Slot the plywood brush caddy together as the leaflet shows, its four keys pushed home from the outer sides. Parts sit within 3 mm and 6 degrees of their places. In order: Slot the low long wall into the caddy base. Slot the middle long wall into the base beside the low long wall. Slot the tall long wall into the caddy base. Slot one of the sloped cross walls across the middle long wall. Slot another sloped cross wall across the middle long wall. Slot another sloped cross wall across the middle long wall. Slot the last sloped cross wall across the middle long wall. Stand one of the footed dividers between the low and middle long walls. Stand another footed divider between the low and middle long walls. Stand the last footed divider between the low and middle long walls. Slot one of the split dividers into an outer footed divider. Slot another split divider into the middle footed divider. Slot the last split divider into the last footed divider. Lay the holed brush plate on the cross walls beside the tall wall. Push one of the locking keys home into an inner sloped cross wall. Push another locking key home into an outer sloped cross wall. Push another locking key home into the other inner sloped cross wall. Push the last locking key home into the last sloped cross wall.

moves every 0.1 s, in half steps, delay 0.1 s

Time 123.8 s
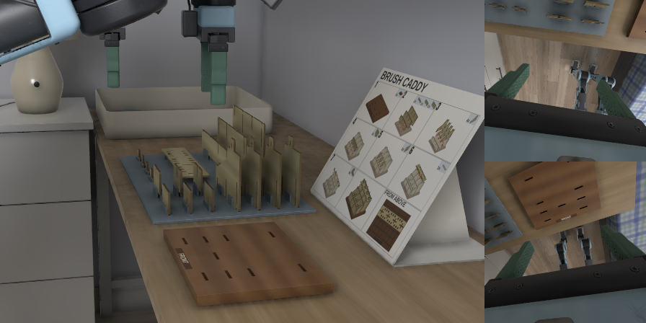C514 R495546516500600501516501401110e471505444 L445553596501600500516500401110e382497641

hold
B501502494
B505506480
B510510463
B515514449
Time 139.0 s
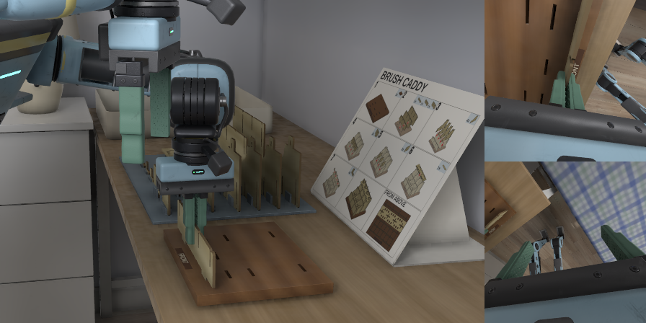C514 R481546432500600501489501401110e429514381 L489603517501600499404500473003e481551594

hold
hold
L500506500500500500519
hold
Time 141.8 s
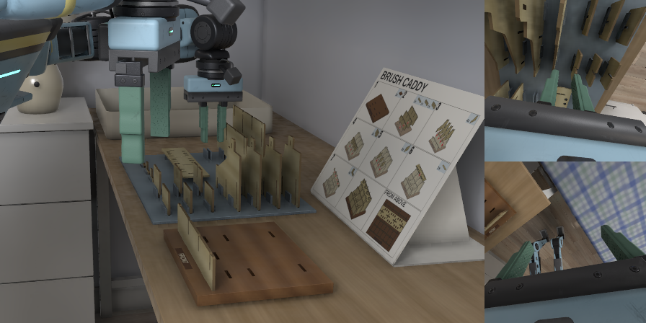C514 R481546432500600501489501401110e429514380 L492584621500600500404500473022e423537655

L509492610
L511492609
L514490610
L518490611501500502500
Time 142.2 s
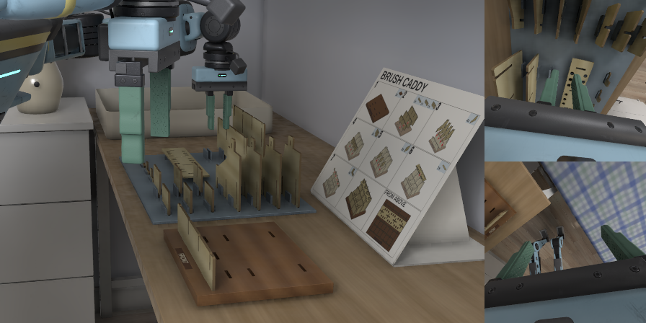C514 R481546432500600501489501401110e429514380 L494582642500600500404500473022e419536656

L519492608
L524494608
L526498603e538500491
L522516580e533500491
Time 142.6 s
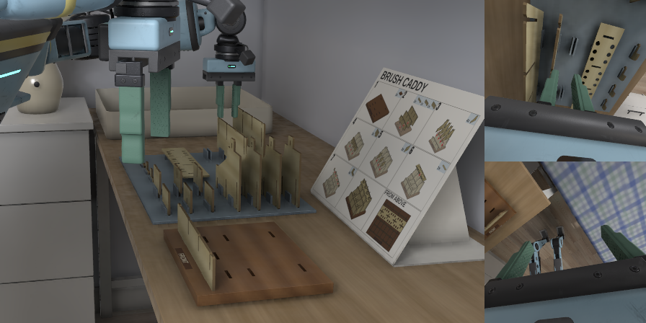C514 R481546432500600501489501401110e429514380 L499580666499600499404499473022e423537655

L516530552
L509526524
hold
hold
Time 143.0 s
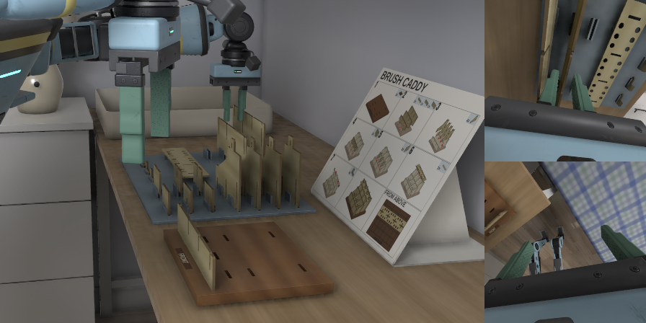C514 R481546432500600501489501401110e429514380 L502585676500600500404500473022e429537653

L500500500
L500502500
L496516502501498497500
L494530501
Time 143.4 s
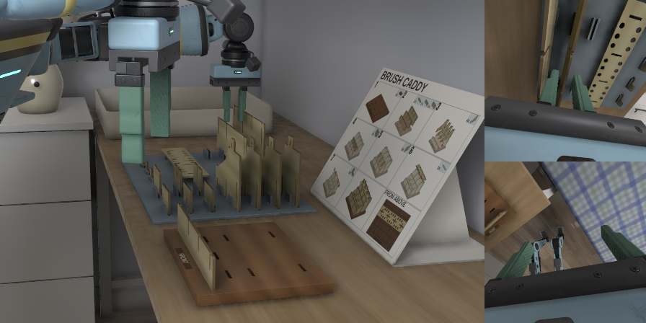C514 R481546432500600501489501401110e429514380 L502585675500600500404500473022e429537653

L494536501499498498500
L500536500499498498500
L500536500
L500532500
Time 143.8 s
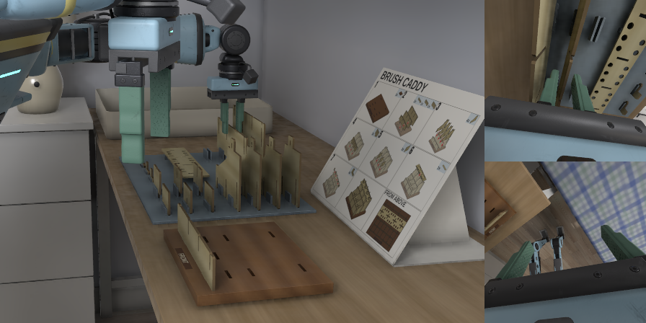C514 R481546432500600501489501401110e429514380 L501594676501600500404501472022e427539653

L500518500
L500506500
hold
L500500500500500500478
hold
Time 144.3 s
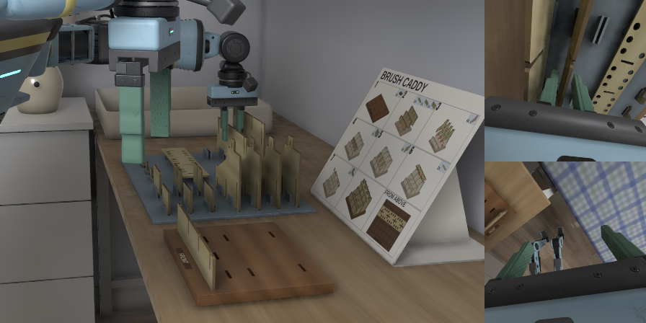C514 R481546432500600501489501401110e429514380 L501596676502600500404502472022e427539653

hold
hold
L500496500
L500472500
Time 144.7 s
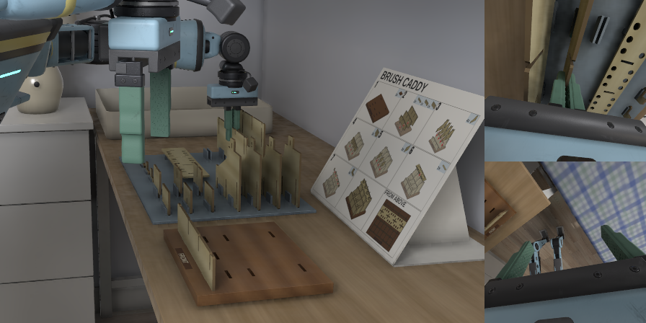C514 R481546432500600501489501401110e429514380 L501596676502600500404502472003e427539653

L497448495
L482438471
L463444444
L451456423
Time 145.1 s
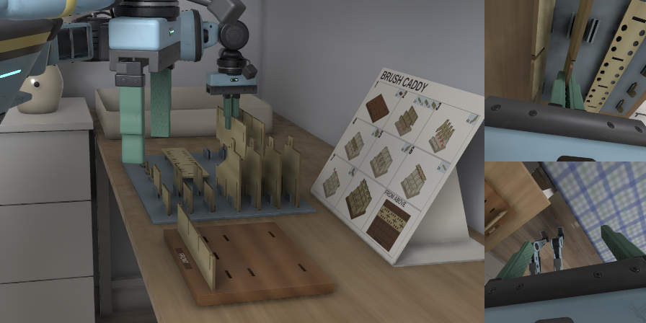C514 R482546432500600501489501401110e429514380 L498586671502600501404502472003e421536655

L447470410
L451478399
L458480396
L467482392
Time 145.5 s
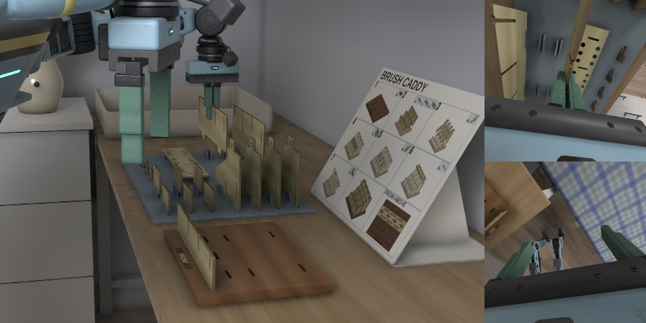C514 R481546432500600501489501401110e429514381 L489580655502600501404502472003e411534657

L475486390
L487492387
L497498384498502501500
L504500386
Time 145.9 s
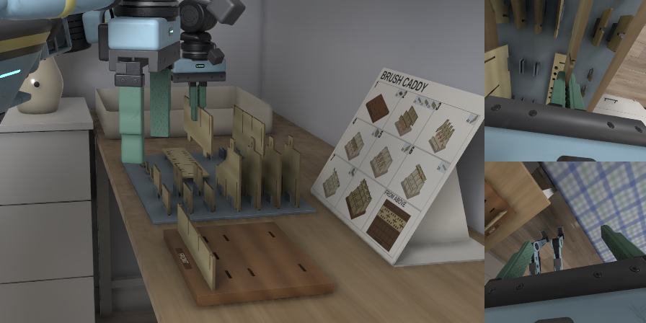C514 R481546432500600501489501401110e429514381 L483577631502600501404502472003e411534657

L511500387
L518502388e584510481
L523502388e593504472
L528500390500500500500e596502464
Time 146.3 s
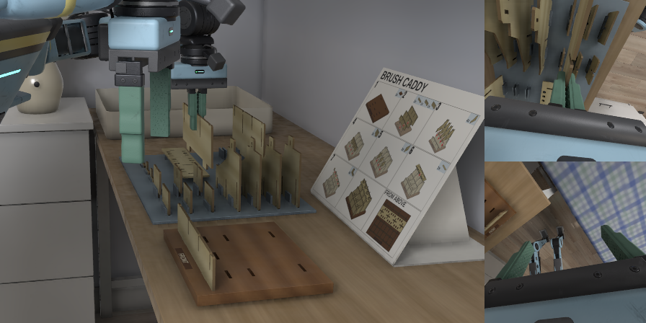C514 R481546432500600501489501401110e429514380 L485577604501600500404501472003e430536652

L531500391
L534504394
L535508395
L536510393
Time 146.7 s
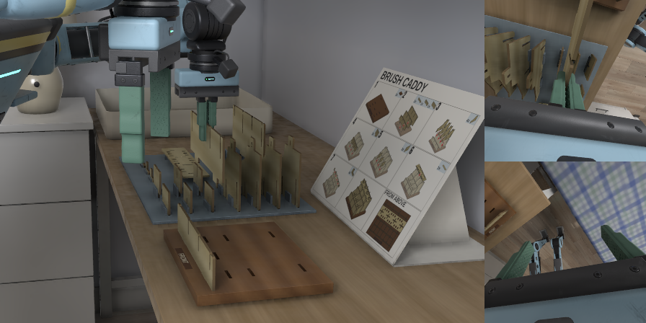C514 R481546432500600501489501401110e429514381 L491577583501600501404501472003e446538644

L537510395500500500500e584504425
L536512393e580502416
L534512394e569504417
L532512393e561504414
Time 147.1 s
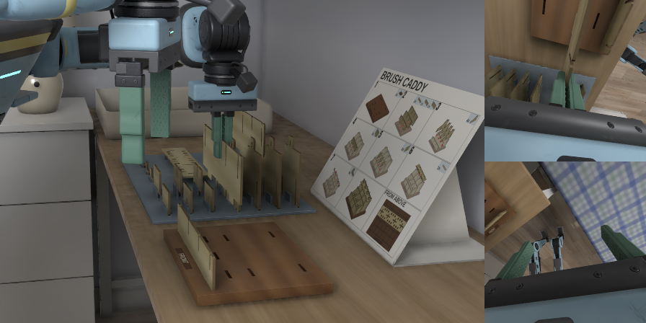C514 R481546432500600501489501401110e429514381 L499580560500600501404501472003e465539627

L530512393
L525512392500502500500
L519514394
L515524414
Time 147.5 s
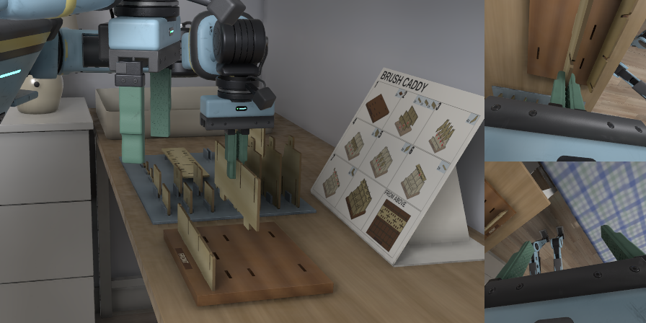C514 R481546432500600501489501401110e429514381 L505582536500600501404500473003e478540606

L510536436
L505538467
L502532490
L501518502e499502503
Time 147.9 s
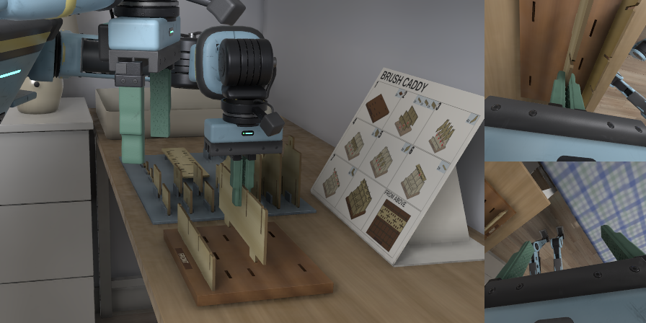C514 R481546432500600501489501401110e429514381 L507589521500600501404500473003e482544593

hold
L500498500
hold
hold
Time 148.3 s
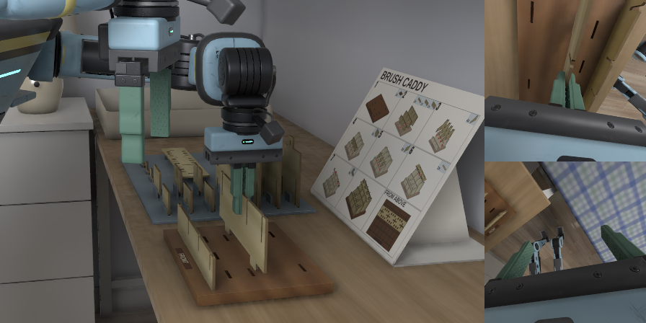C514 R481546432500600501489501401110e429514380 L507591521500600501404500473003e482544593

L496504500497500499500
L491508500
L494508501
L500508500
L502512499
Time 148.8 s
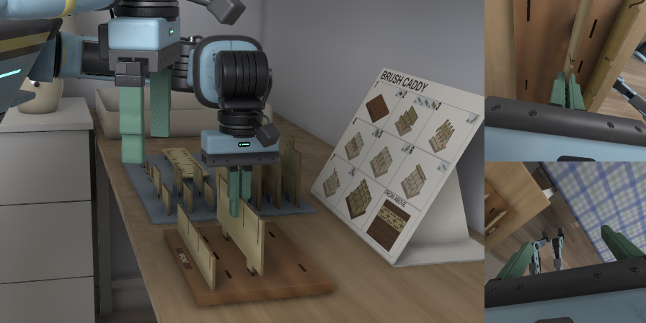C514 R481546432500600501489501401110e429514380 L506593522501600500404500473003e481545594

L500516500
L500518500
L500520500
L500512500
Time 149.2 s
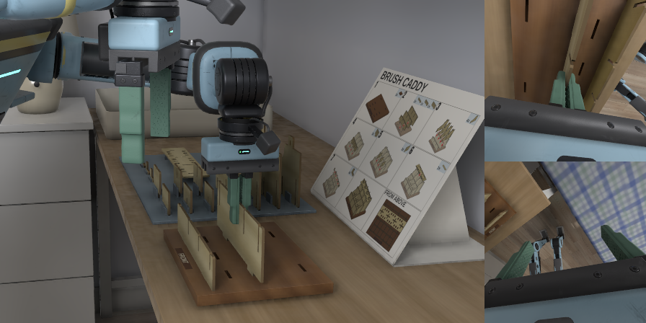C514 R481546432500600501489501401110e429514380 L506596522501600500404501473003e481547594

hold
hold
L500506500500500500519
hold
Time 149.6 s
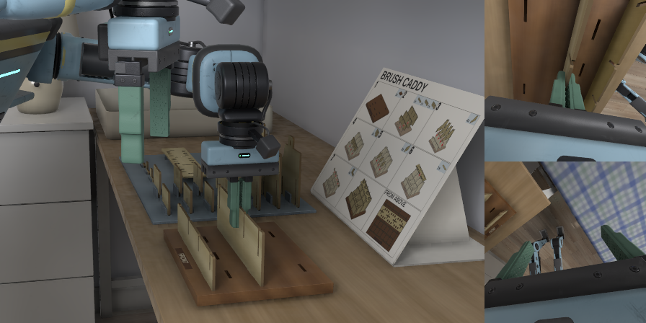C514 R481546432500600501489501401110e429514380 L506597521501600500404501473004e481547594

hold
hold
L500494500
L500472500
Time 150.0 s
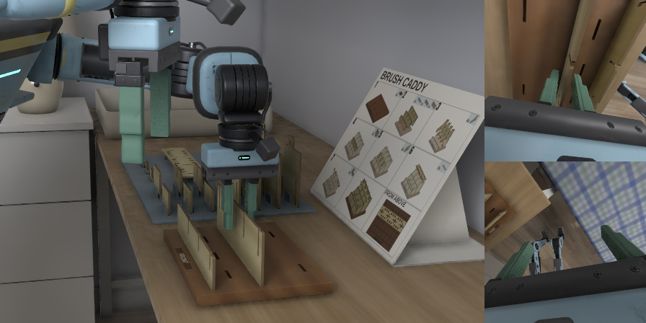C514 R481546432500600501489501401110e429514380 L506597521501600500404501473022e481548594

L500448504
L500436529
L502438556
L502454585e476472573
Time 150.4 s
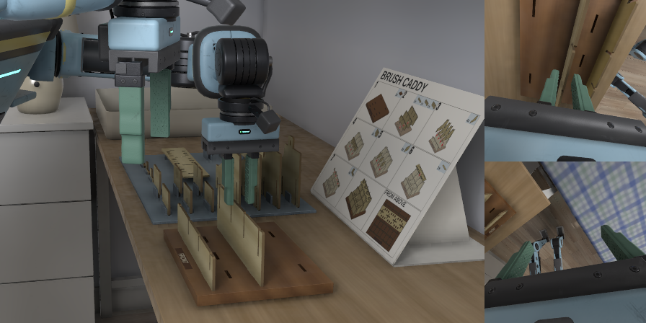C514 R481546432500600501489501401110e429514380 L506586526501600500404501473022e481543596

L502474603
L502484609
L502484609
L503484611
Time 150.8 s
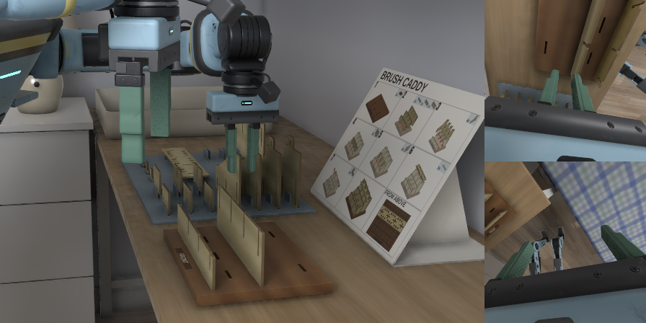C514 R481546432500600501489501401110e429514381 L507580550501600499404501473022e472539618

L501482612
L500482610e443486568
L502482609501500502500
L502484609
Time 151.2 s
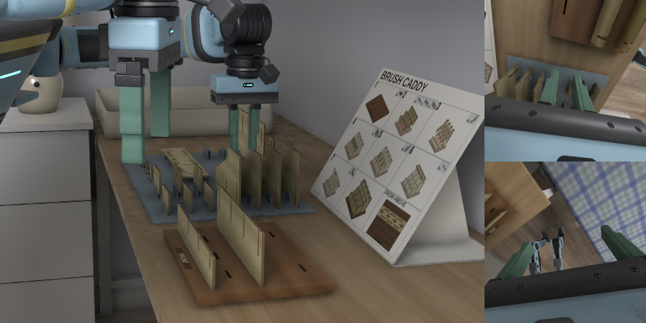C514 R481546432500600501489501401110e429514380 L507577572501600499404501473022e463538630

L502486609
L501490612
L503492611
L503496611e451494532
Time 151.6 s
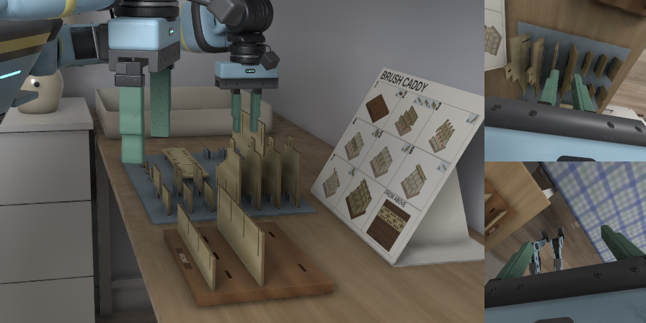C514 R481546432500600501489501401110e429514380 L508574596501600499404500473022e451537641

L501498612e454492528
L501500612e458494524
L500500610500498500500e465498519
L503498611500498500500e469498514
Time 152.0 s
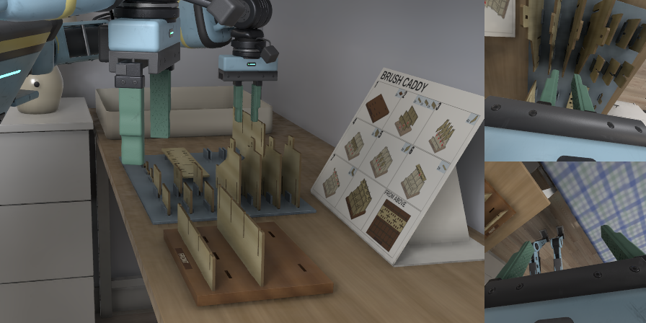C514 R481546432500600501489501401110e429514380 L509573623500600499404500473022e438536649

L502500609e476498511
L502500609e485498507
L501498612e491498504
L501498612e503496501
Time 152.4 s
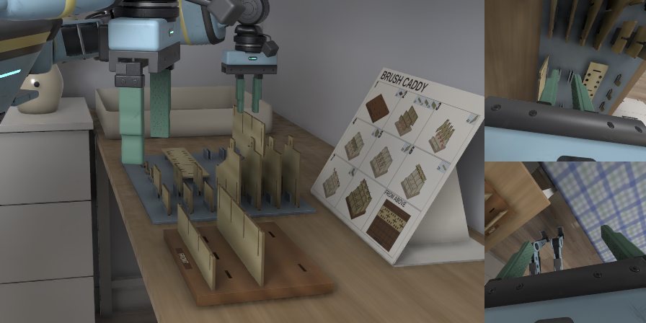C514 R481546432500600501489501401110e429514380 L510573644500600499404500472022e435536650

L501498612
L504498608
L504504604
L502522581503500501500
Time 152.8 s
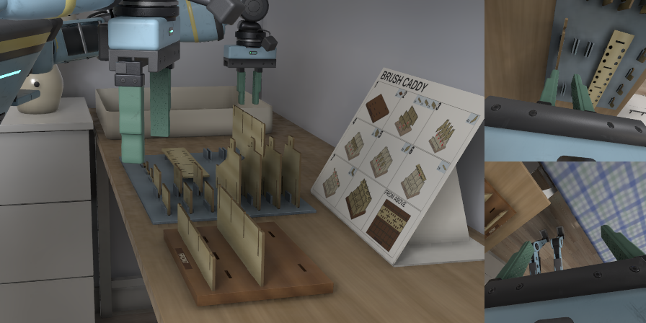C514 R481546432500600501489501401110e429514380 L510573668500600499404500472022e437535649

L500536553
L503526525
L502508508
hold
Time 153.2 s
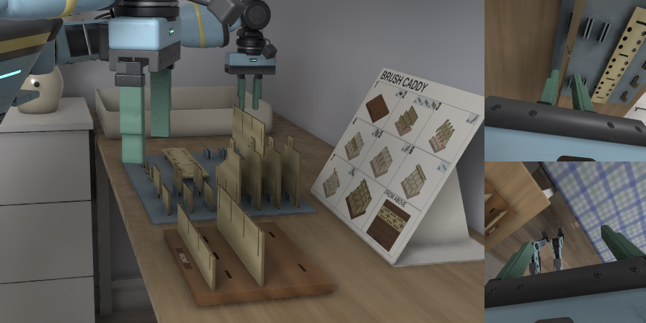C514 R481546432500600501489501401110e429514380 L510578678500600500404499472022e441536647

hold
L502516499499500498500
L500532500498500496500
L498540501
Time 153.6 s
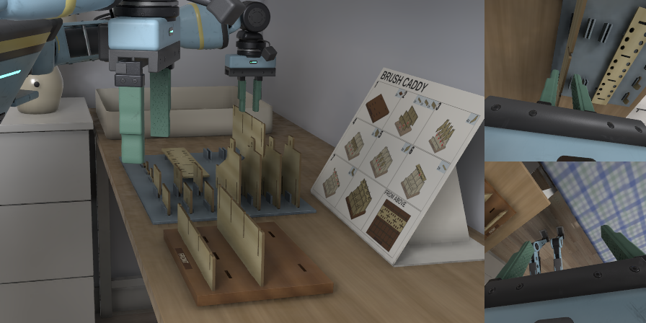C514 R481546432500600501489501401110e429514381 L511580678500600500404500472022e441536647

L500538500
L502534499
L500530500
L500520500
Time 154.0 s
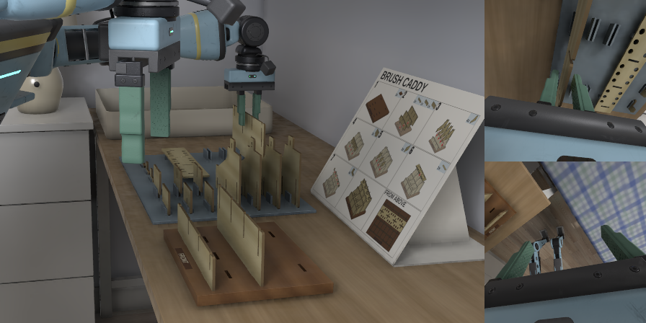C514 R481546432500600501489501401110e429514381 L511588678501600499404501472022e440539648

hold
hold
L500500500502500499478
hold
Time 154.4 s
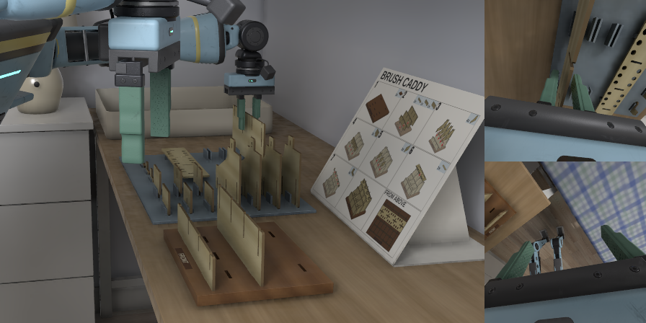C514 R481546432500600501489501401110e429514381 L511590678501600500404501472022e440540648

L500500500500500500500
hold
L500496500
L500472500
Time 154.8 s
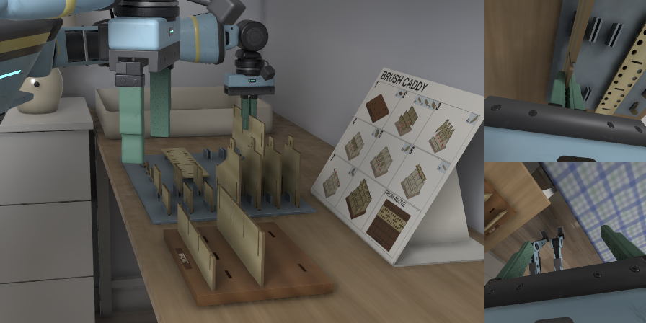C514 R481546432500600501489501401110e429514381 L511590678501600500404501472003e439540648

L500446496
L504430471e496476502
L508426446
L509430425
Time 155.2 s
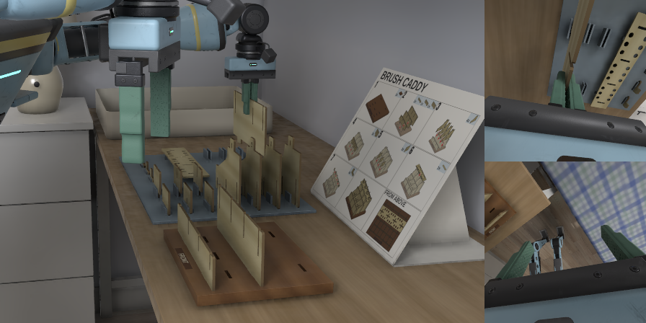C514 R481546432500600501489501401110e429514381 L511578674502600500404502472003e439537648

L509440414
L510444412
L511442411
L512440408
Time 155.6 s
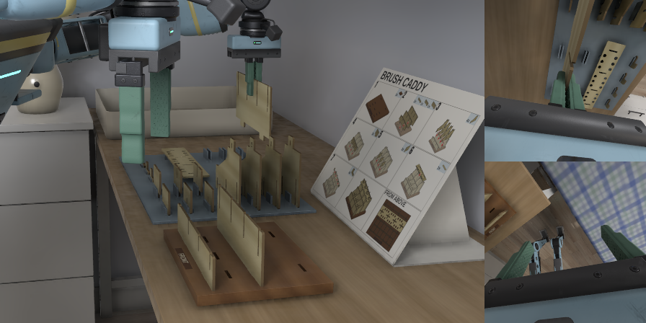C514 R481546432500600501489501401110e429514381 L513565656502600500404502472003e439534648

L512444406e527484487
L511452405e529484482
L511462400e530484479
Re500500500 L514472397e532478479
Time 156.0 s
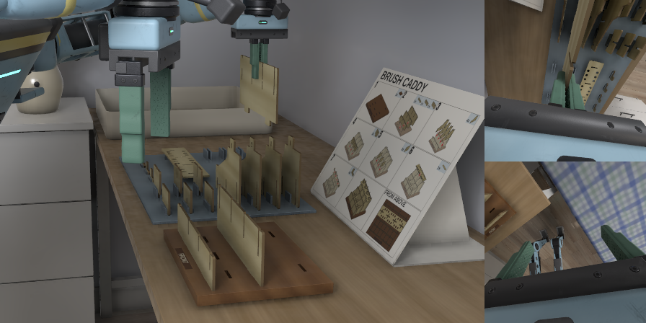C514 R481546432500600501489501401110e429514381 L515554635502600500404502472003e444531645

L513482395e531474477
L512492393e530474475
L512500393500502500500e535474471
L513504395e536478468
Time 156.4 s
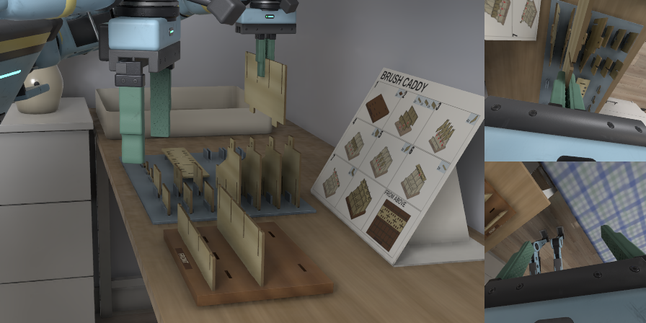C514 R481546432500600501489501401110e429514381 L517551612501600500404501472003e450526640

L513502395
L512500393
L512500393e543474451
L512502393e542472447
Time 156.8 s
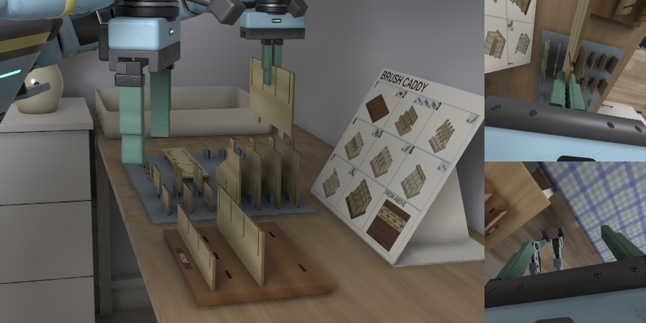C514 R481546432500600501489501401110e429514381 L520551589501600500404501473003e459523632

L513510395500500500500e543486445
L512524397e544496442
L512532397
L512542402
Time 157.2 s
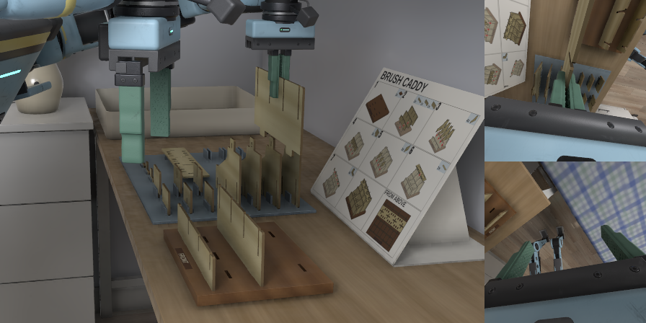C514 R481546432500600501489501401110e429514381 L522554566501600500404501473003e468519620

L511550405
L511554409
L509556410e532520436
L511556409e530516431
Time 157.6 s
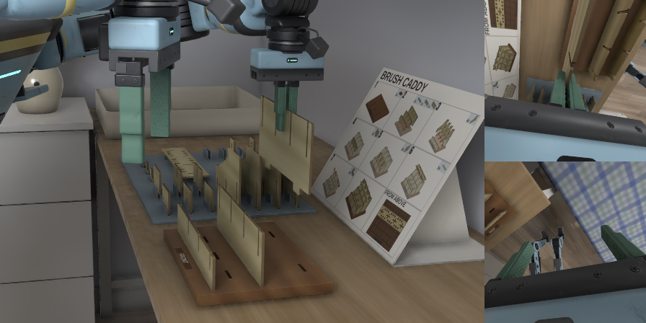C514 R481546432500600501489501401110e429514381 L524565545500600500404500473003e476522606

L510556412e525518431
L507558430
L504556452
L502546477
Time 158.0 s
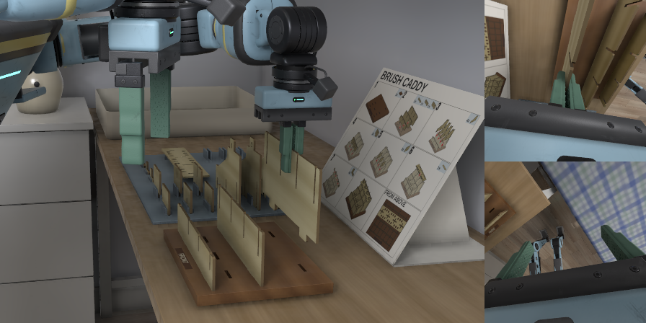C514 R481546432500600501489501401110e429514381 L526578528500600500404500473003e482527592

L499534494
L501518502
hold
hold
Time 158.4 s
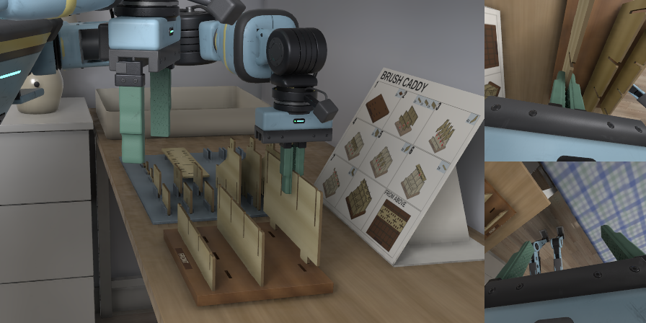C514 R481546432500600501489501401110e429514381 L526584527501600500404501473003e483531590

hold
L496502500
L493506499497500499500
L494510501
L498510501
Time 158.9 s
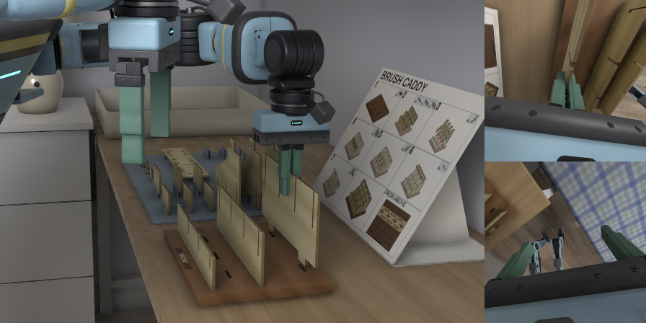C514 R481546432500600501489501401110e429514381 L525585527501600499404501473003e482532591

L500512500
L500514500
L500518500
L499520498
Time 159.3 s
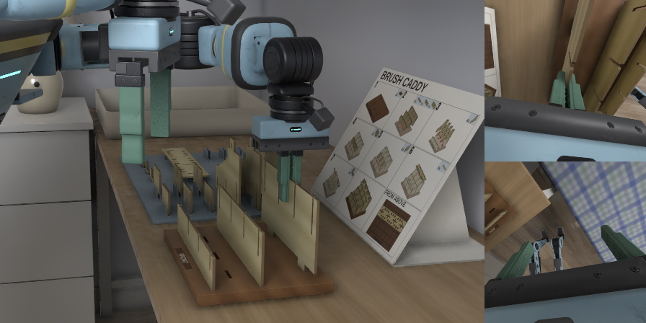C514 R481546432500600501489501401110e429514381 L525589527501600499404501473003e482534591

L499512498
hold
hold
L500500500500500500519
hold
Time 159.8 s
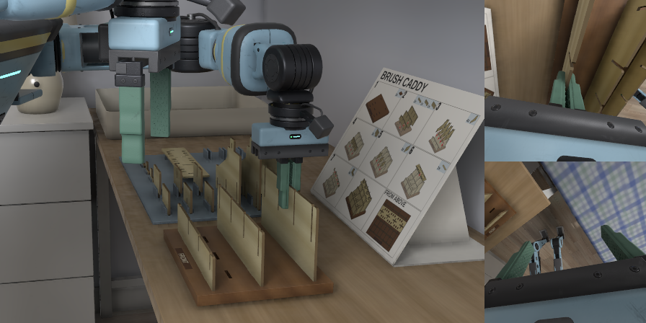C514 R481546432500600501489501401110e429514381 L525590527501600499404501473003e482534591

hold
hold
L500496500
L500474500
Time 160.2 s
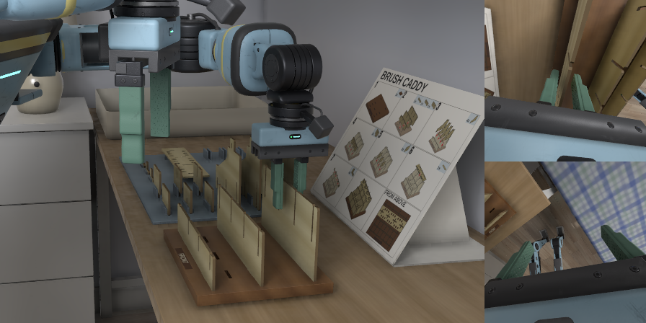C514 R481546432500600501489501401110e429514381 L525590527501600499404501473022e482534591

L500448504e497468504
L493434523
L486436546
L476458573501500502500
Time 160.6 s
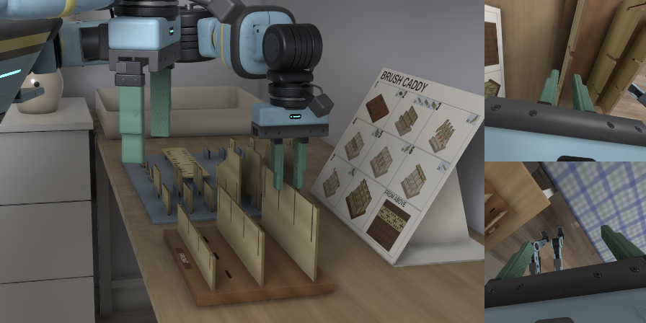C514 R481546432500600501489501401110e429514380 L524579530501600499404501473022e481528596

L471480590
L469490600e461494591
L469490598
L467490599
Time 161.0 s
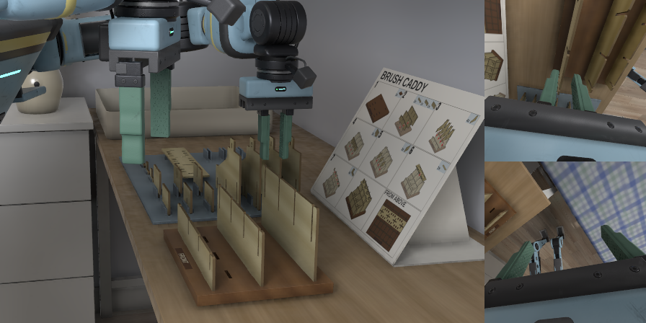C514 R482546432500600501489501401110e429514380 L519575547501600499404501473022e475527610

L467490599501500502500
L468492601
L469492598e439502568
L469492598501500502500e436498563
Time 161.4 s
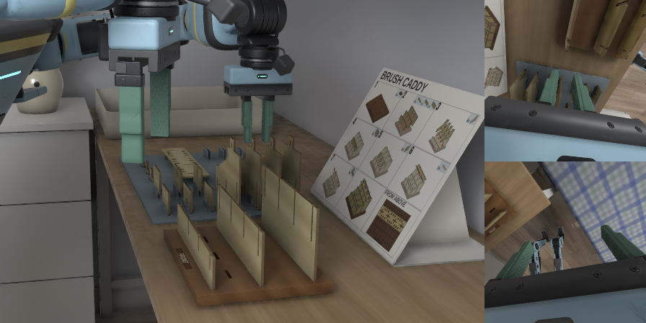C514 R481546432500600501489501401110e429514380 L511573571501600499404501473022e460528632

L469490598
L467494599
L469498594501500502500
L476516571
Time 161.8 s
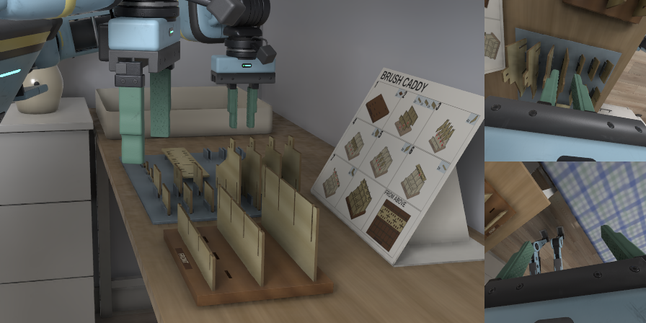C514 R481546432500600501489501401110e429514380 L505571590500600500404500473022e449529642

L485532544
L494526520
hold
L500500500
